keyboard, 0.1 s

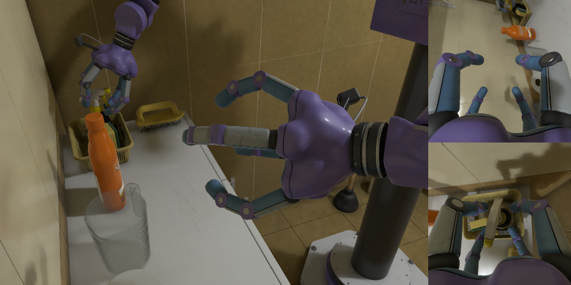R -353 531 957, -46 83 -31, 38 51 78, 70, tips 0 -46 178, 43 0 179, 0 44 179, -44 0 178. L 5 300 419, -81 30 50, 57 59 58, 100, tips 0 60 179, 59 0 179, 0 -60 179, -60 0 179. Camera 674, -1 58 81, 100 2 0

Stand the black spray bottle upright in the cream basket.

R> x2
